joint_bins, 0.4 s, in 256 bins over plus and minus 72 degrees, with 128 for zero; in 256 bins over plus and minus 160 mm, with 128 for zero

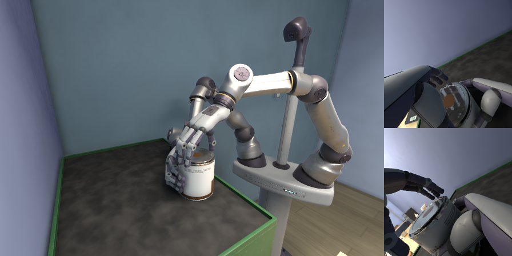R joints 9 32 116 -69 -49 99, 608 -137 58, 11 97 -23, 99 -11 1, 102, tips 18 -8 137, 28 112 137, 5 109 138, -17 109 134. L joints -44 49 62 -43 50 53, 606 -135 123, 6 -10 -99, -99 14 -8, 106, tips 17 18 133, 29 -121 133, 6 -122 134, -18 -122 130. Camera 993 139 343, -76 -58 -29, -61 80 1

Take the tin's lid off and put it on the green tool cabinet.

128 128 128 128 128 128 212 126 128 128 128 128 128 129 128 128 129 129 128 129 127 133 126 125 131 255 128 128 128 128 128 128 128 128 128 128 128 128
